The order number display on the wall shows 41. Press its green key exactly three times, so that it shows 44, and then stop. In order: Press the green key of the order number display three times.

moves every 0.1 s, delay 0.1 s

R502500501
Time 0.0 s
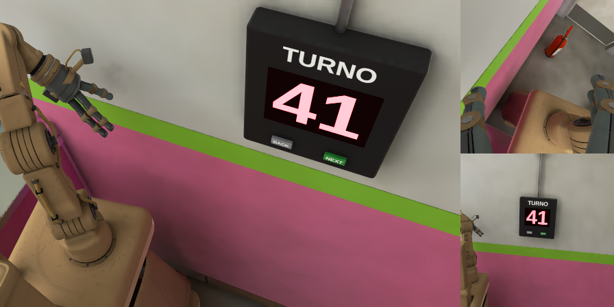C556 R436684400567573486515469406106t500437622i510562623m490562623e417657359

Rt500506503i500497501m500497501
Rt500527508i500483506m500483506
Rt500555507i500464509m500464509
Rt500577494i500454507m500454507
Rt500575479i500458502m500458502
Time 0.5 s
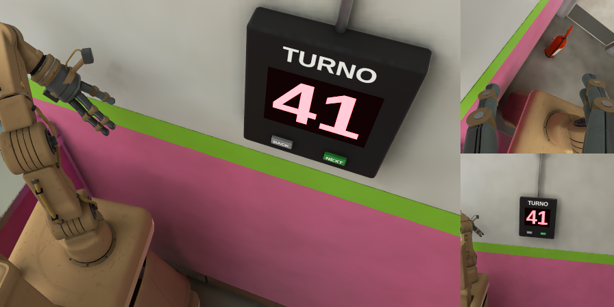C556 R436684400567573486515469406075t500459630i510549628m490549628e417657359

hold
Rt500521488i500490499m500490499
Rt500508495i500492498m500492498
Rt500504497i500488492m500488492
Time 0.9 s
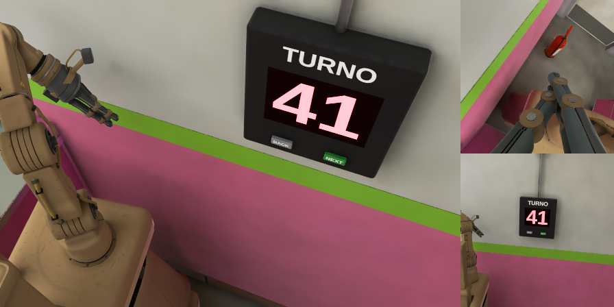C556 R436684400567573486515469406000t500518620i510519632m490519632e417657359

Rt500493501i500486477m500486477
Rt500485501i500491464m500491464
Rt500484501i500496466m500496466
Ri500500479m500500479
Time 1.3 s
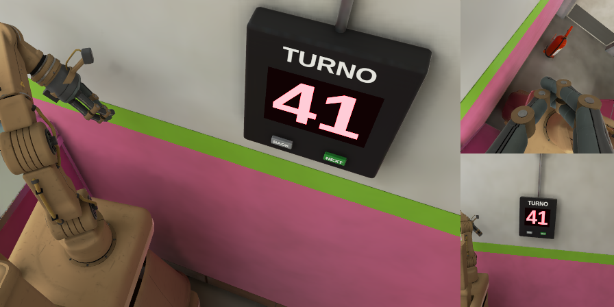C556 R436684400567573486515469406000t500516619i510508615m490508615e417657359

Rt500482509i500498485m500498485
Ri500499489m500499489
Rt500481513i500499489m500499489
R501498501t500483512
R501491501t500482514e500491500
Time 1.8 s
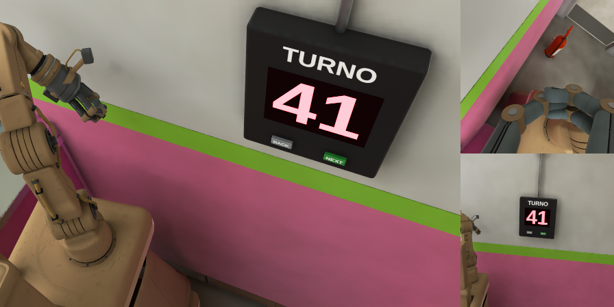C556 R436684400567573486515469406000t500522605i510513602m490513602e417657359

R501483501t500481515i500498491m500498491e500482500
R501476500e500478501
R501475500t500480516i500498491m500498491e499479501
R501478501t500481516e500480501
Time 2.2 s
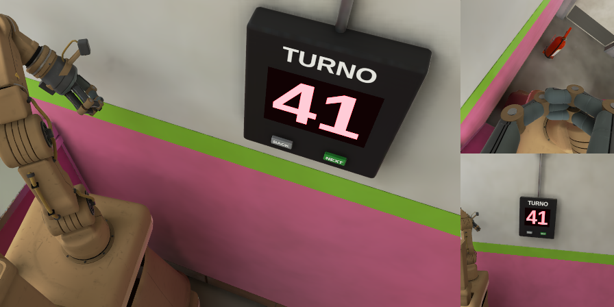C556 R436677400567573486515469406000t500522604i510513601m490513601e417651360

R502480501i500499491m500499491e500480501
R502480501t500480516e500480500
R501484501e500480499
R501492501i500499492m500499492e501485499
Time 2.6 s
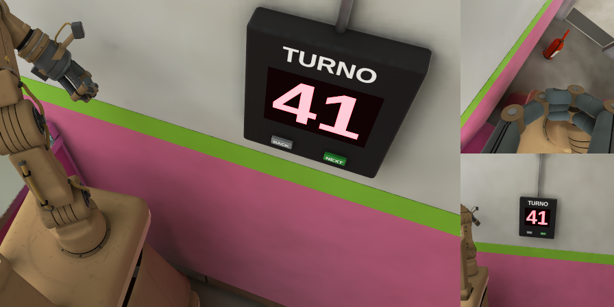C556 R436668400567573486515469406000t500523603i510514600m490514600e416642360

hold
Rt500480516i500500493m500500493
Rt500490506i500499497m500499497
Rt500494504
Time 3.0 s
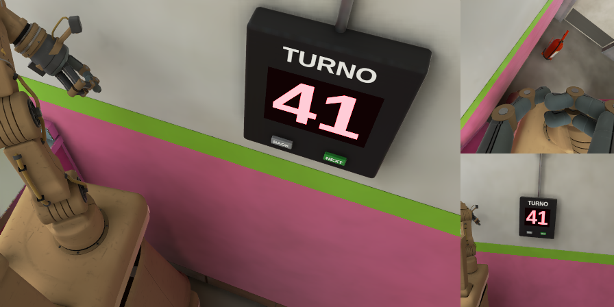C556 R436666400567573486515469406000t500505618i510513592m490513592e417638359

R503500500i500498499m500498499
R510498495500499499500t500498502
R519496488500497498500m500498500
R528493482499495498500t500500501i500499500
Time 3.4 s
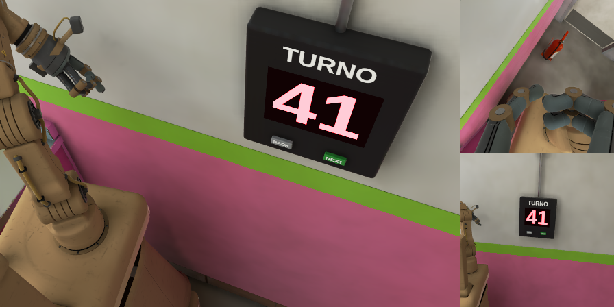C556 R438665399567573487515469406000t500499622i510511591m490511591e417638358

R536491480498493498500i500499500
R541490479498493498500i500499500
R544490479497492498500
R545490478497491497500t500501500i500499500m500499500
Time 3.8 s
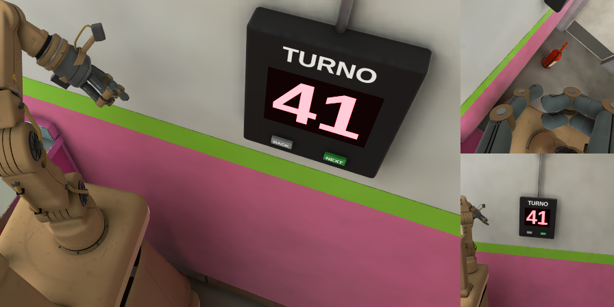C556 R452662390570571492523467409000t500499622i510510591m490510591e419639345

R545489477497491497500
R543490477496491498500
R540491479496490497500
R538493480497490497500
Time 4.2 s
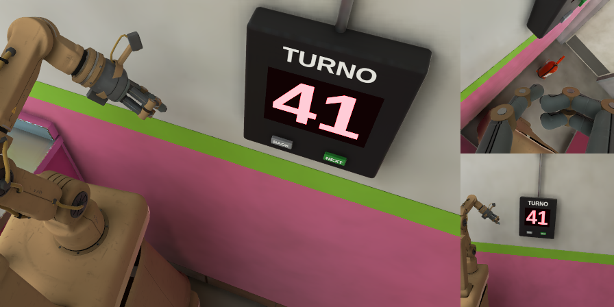C556 R470657379572569498534462414000t500500622i510510591m490509591e408642339

R538495479497490497500
R540498479497490497500
R542500479498490497500
R544503478499489497500
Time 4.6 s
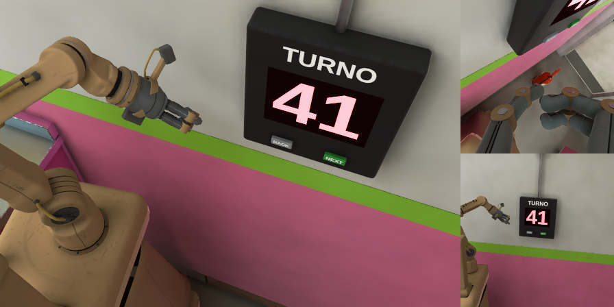C556 R486656370574567507546457422000t500500622i510510591m490509591e400641351

R546507478500488497500
R547510479501487497500
R548512480501486497500
R548515482501485497500
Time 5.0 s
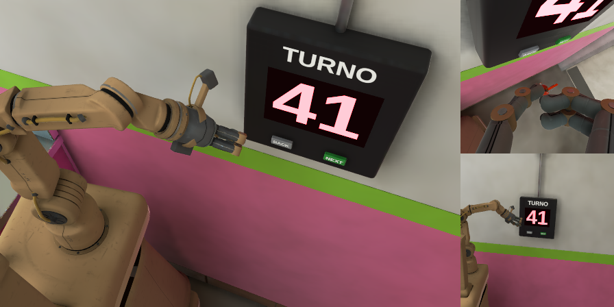C556 R505658361574565520558456431000t500500622i510510591m490509591e414638358

R548517485502484498500
R545519489502485498500
R542520492502486497500
R538519497502487496500
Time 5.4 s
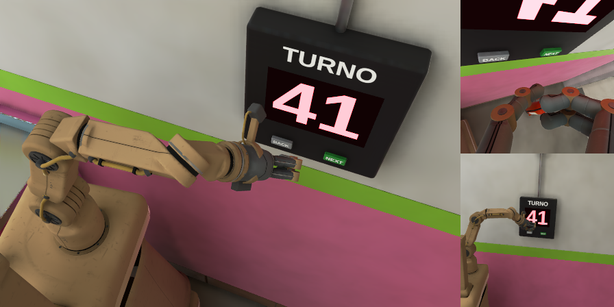C556 R525665354568562538571456445000t500500622i510510591m490509591e437642350

R535518501502488496500
R529517505502489497500
R522514507502492497500
R512508505501496498500
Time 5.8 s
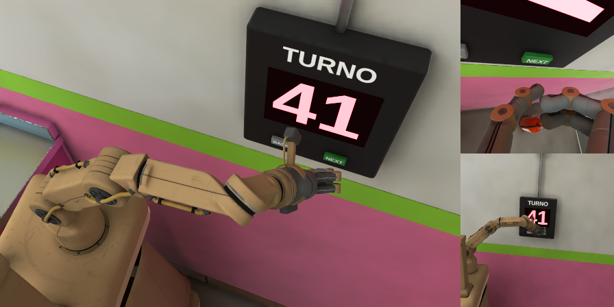C556 R539673353563558552578454457000t500500622i510510591m490509591e456655342

R504503503
hold
hold
hold
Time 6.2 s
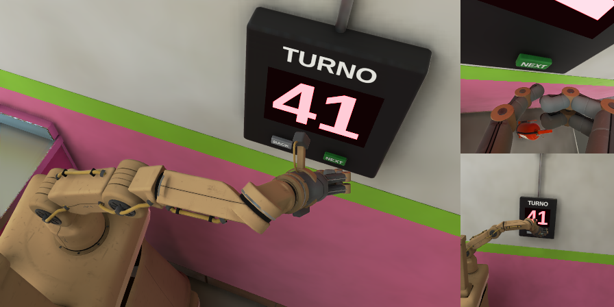C556 R542675354562556555579453460000t500500622i510510591m490509591e460660341

hold
hold
R500500502
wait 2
R501499507
R501498512
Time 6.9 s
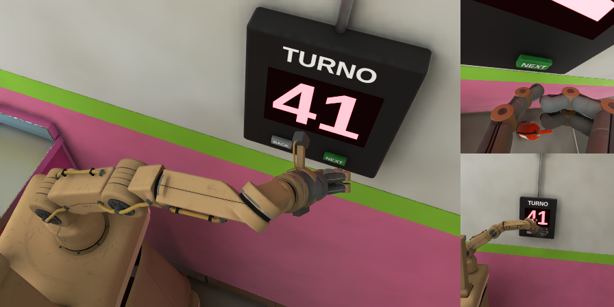C556 R542675355562556555579453460000t500500622i510510591m490509591e460660342

R502499514
R503499513
R504500510
R503500508
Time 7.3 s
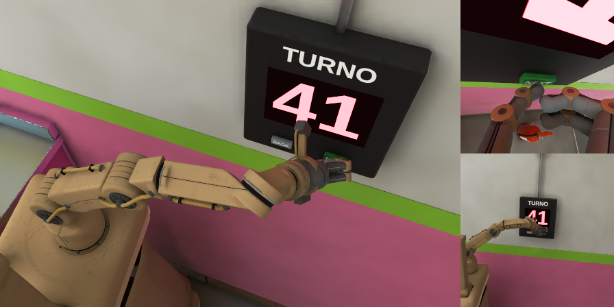C556 R544674360562556555579453460000t500500622i510510591m490509591e460659344

R502500506
Rt500499500
hold
hold
R498499495
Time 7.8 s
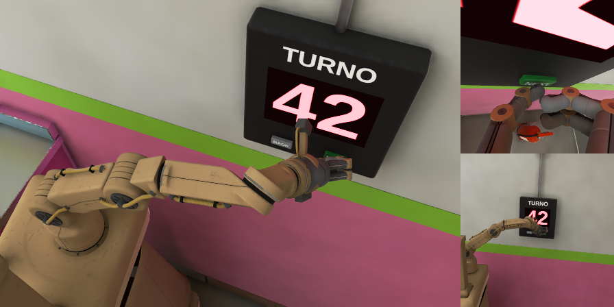C556 R544675360562557554579453459000t500501621i510510591m490509591e460659345

R495499487t500498501
R497500494t500499501
R502500506
R505500512
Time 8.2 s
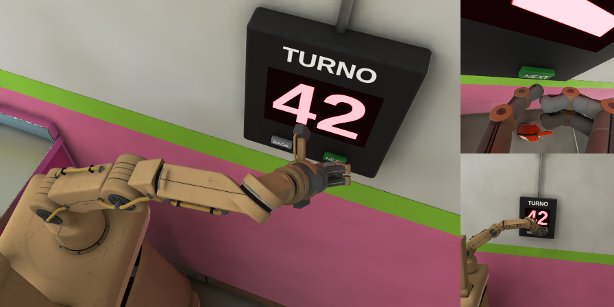C556 R543674358562556555579453460000t500500622i510510591m490509591e459658343

R504500511t500501500
R498500497
R495500488
R498500495
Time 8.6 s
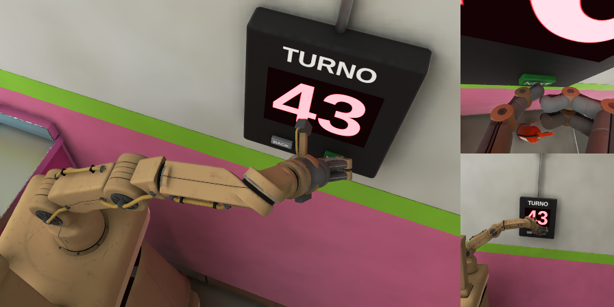C556 R543674359562556555579453460000t500500622i510510591m490509591e460659344

R502500507
R504501512
R504500511
R502500507
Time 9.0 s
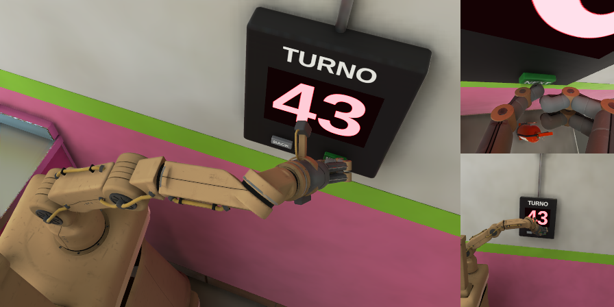C556 R544674360562556555579453460000t500500622i510510591m490509591e460659344

Rt500499500
hold
Rt500498501
R501499503
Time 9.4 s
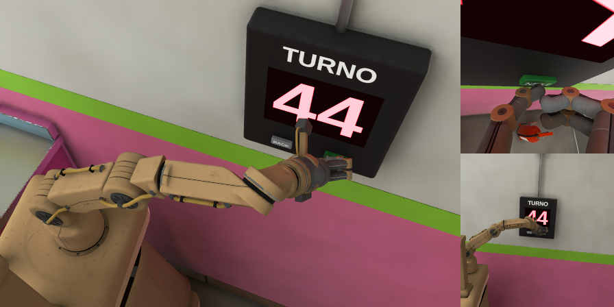C556 R544675361562557554578453459000t500501621i510510591m490509591e460659345

R498499494
R493500483t500498502
R488500470
R485500461t500500499
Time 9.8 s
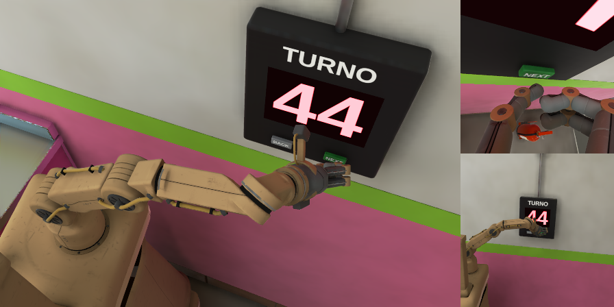C556 R542674356562556555579453460000t500499623i510510591m490509591e459659343

R486501465t500501499
R489501474
R494500487
hold
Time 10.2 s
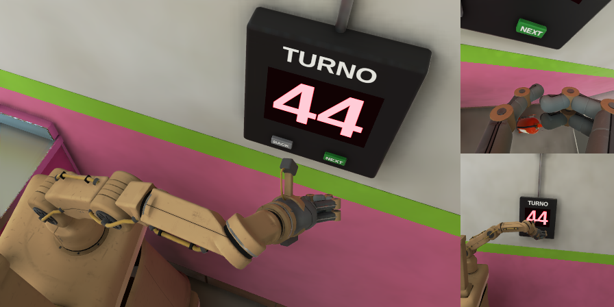C556 R536674341562556555578453460000t500500622i510510591m490509591e457659336

hold
hold
Ri500500501m500500501
R500500501t500491504i500503510m500503510
Rt500470507i500517526m500517526
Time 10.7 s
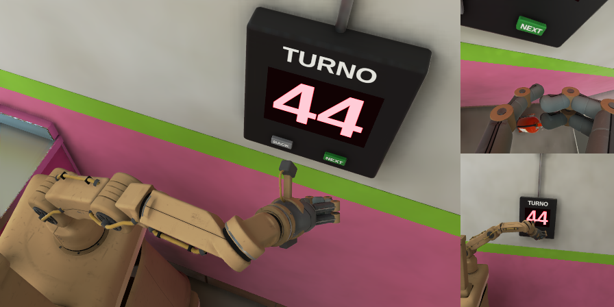C556 R536674341562556555579453460000t500500622i510510591m490509591e457660335

Rt500452504i500539532m500539532
Rt500450498i500547522m500548522
Rt500461493i500535508m500535508
Ri500517500m500517500
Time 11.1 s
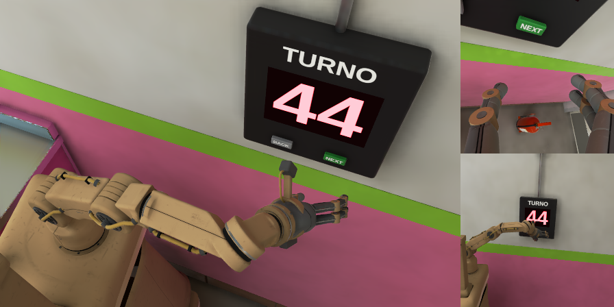C556 R536674341562556555579453460083t500452627i510549625m490550625e457660335

Ri500509498m500508498
Ri500505499m500505499
hold
hold
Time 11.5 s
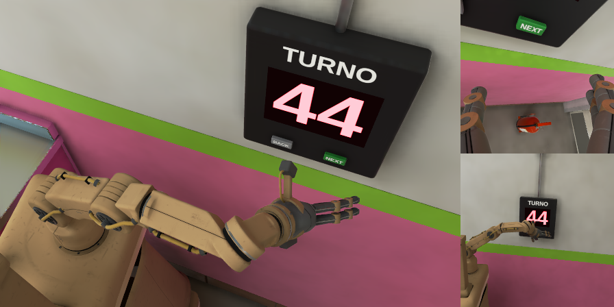C556 R536674341562556555579453460106t500437622i510562623m490562623e457660335

hold
hold
hold
hold
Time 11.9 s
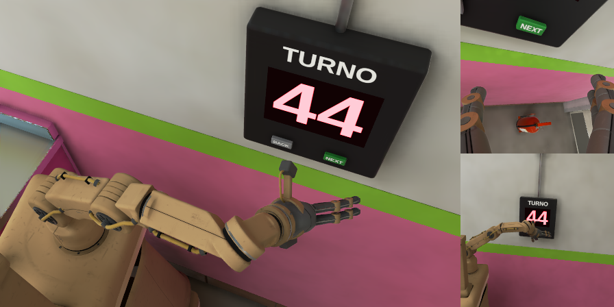C556 R536674341562556555579453460106t500437622i510563623m490563623e457660335

hold
hold
hold
hold
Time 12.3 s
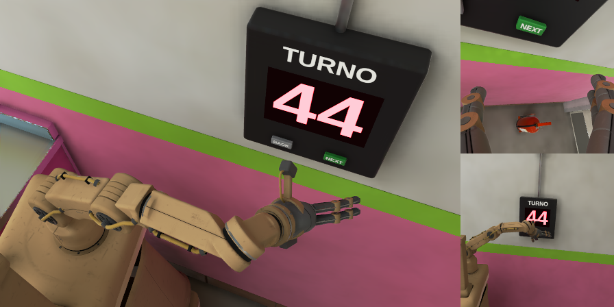C556 R536674341562556555579453460106t500437622i510563623m490563623e457660335

done
